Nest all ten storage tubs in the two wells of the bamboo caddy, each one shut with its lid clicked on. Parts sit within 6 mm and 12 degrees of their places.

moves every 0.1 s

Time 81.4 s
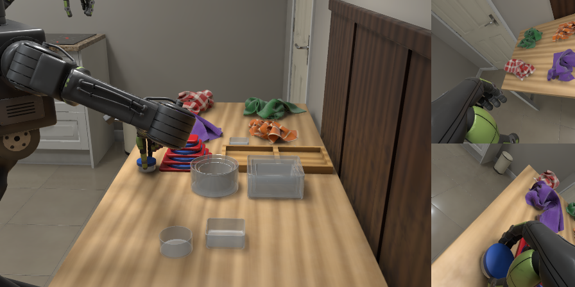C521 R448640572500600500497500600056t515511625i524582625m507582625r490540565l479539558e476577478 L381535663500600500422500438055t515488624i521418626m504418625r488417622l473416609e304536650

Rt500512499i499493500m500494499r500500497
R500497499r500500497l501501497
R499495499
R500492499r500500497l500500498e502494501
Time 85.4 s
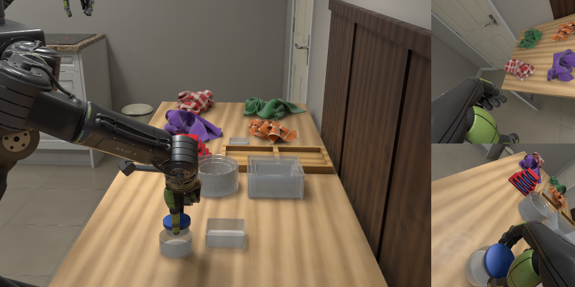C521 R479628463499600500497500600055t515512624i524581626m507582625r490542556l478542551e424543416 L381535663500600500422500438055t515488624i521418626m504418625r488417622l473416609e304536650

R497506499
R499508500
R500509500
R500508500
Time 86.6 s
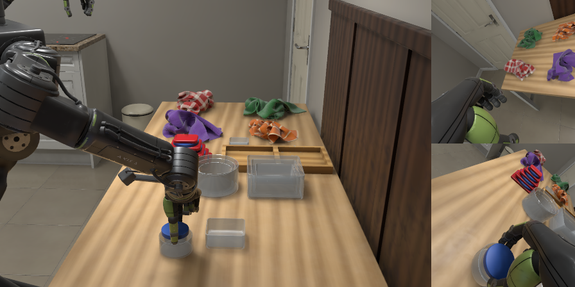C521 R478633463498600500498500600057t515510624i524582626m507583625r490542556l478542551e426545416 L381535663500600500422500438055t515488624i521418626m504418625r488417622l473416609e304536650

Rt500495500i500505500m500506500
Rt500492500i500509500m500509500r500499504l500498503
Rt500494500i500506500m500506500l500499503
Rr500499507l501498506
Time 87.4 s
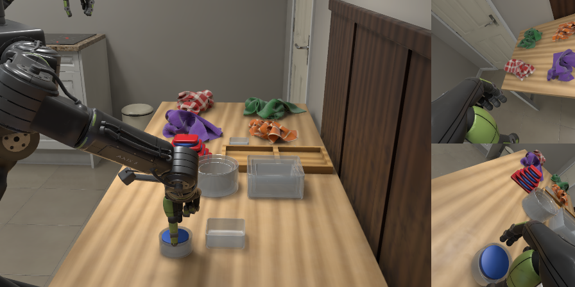C521 R478633463498600500498500600073t514502624i524590626m507591625r490540564l479539558e426545416 L381535663500600500422500438055t515488624i521418626m504418625r488417622l473416609e304536650

Rr500500502
Rl500500501
hold
hold
R501489502t501494500i500507500m500506500
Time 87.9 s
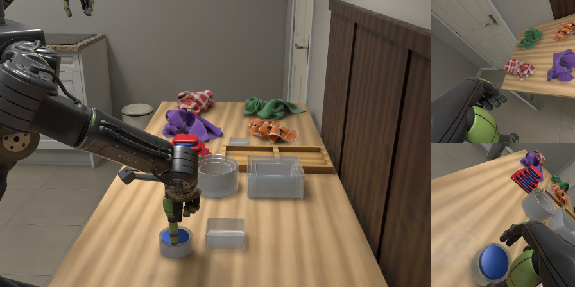C521 R478632463498600500498500600074t514502624i524591626m507591625r490540566l479539559e426544416 L381535663500600500422500438055t515488624i521418626m504418625r488417622l473416609e304536650

R502478505499502501500
R508470517499505501500
R515466531500509500500t500498500
R520472543500513499500
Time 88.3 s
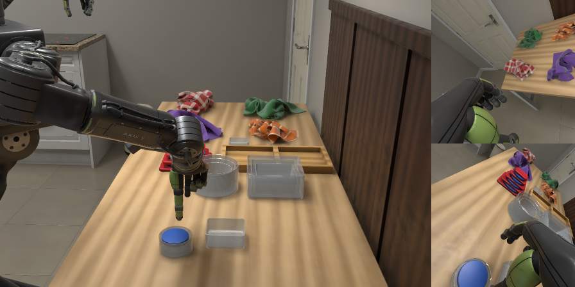C521 R482621470497600500505500600086t515496624i524597626m507597625r490540566l479539559e426542416 L381535663500600500422500438055t515488624i521418626m504418625r488417622l473416609e304536650

R523482551500516499500
R523492556500518500500
R522497558501519500500
R519499557501519499500
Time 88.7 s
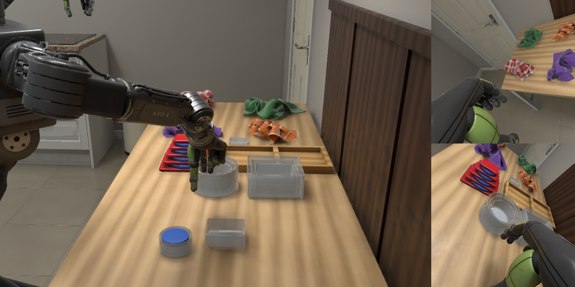C521 R494616496498600501534500594086t515496624i524597626m507597625r490540566l479539559e439542422 L381535663500600500422500438055t515488624i521418626m504418625r488417622l473416609e304536650

R517499556500519499500
R513499554500520499500
R510499552501520499500
R507499553501521499500
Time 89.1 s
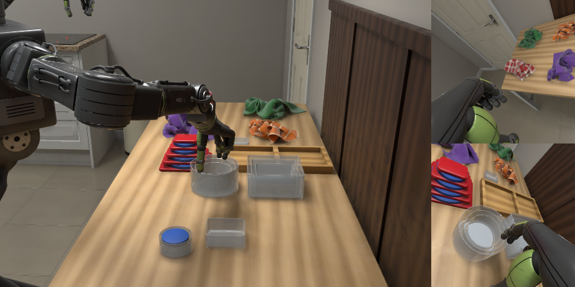C521 R499616517498600501556500583086t515496624i524597626m507597625r490540566l479539559e454549431 L381535663500600500422500438055t515488624i521418626m504418625r488417622l473416609e304536650

R505499556500523499500
R501498558500524498500e539525550
R496498559501525499500
R490498557501525499500
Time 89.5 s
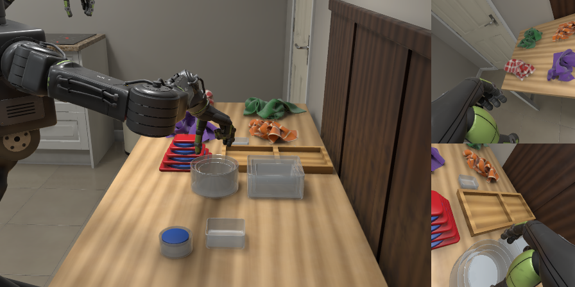C521 R499616546499600501583500555086t515496624i524597626m507597625r490540566l479539559e471561452 L381535663500600500422500438055t515488624i521418626m504418625r488417622l473416609e304536650

R484499555500526499500
R478498553500526499500
R473499551500526500500e511517579
R468500547500525500500e502514579
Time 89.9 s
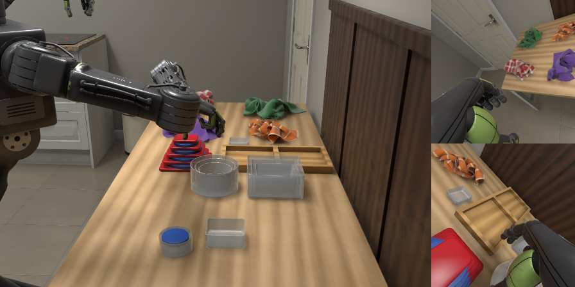C521 R490616570501600501598499520086t515496624i524597626m507597625r490540566l479539559e479570485 L381535663500600500422500438055t515488624i521418626m504418625r488417622l473416609e304536650

R465501542500523500500e493514575
R468503533500519500500e489512561
R475505523500514500500e489506544
R485504511500508500500e493501525
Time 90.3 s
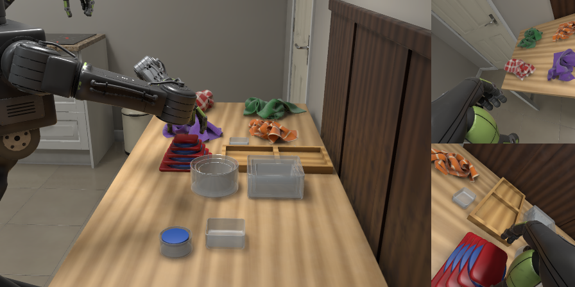C521 R478618584502600500600498494086t515496624i524597626m507597625r490540566l479539559e476575511 L381535664500600500422500438055t515488624i521418626m504418625r488417622l473416609e304536650

R494501503
hold
hold
hold
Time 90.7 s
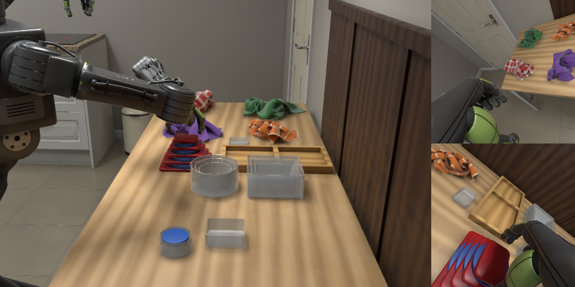C521 R477618584502600500600498493086t515496624i524597626m507597625r490540566l479539559e475575513 L381535663500600500422500438055t515488624i521418626m504418625r488417622l473416609e304536650

hold
hold
R500499497
hold
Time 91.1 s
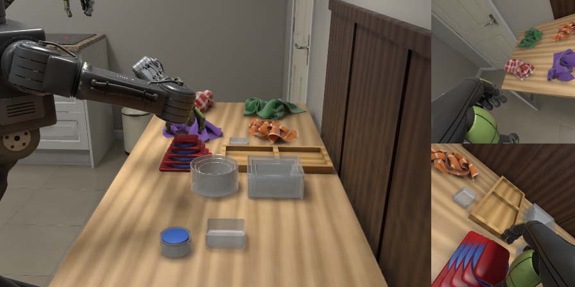C521 R477618584502600500600498493086t515496624i524597626m507597625r490540566l479539559e475575513 L381535664500600500422500438055t515488624i521418626m504418625r488417622l473416609e304536650

hold
hold
R500500499
R502506500499499500500
R504512500498498500500
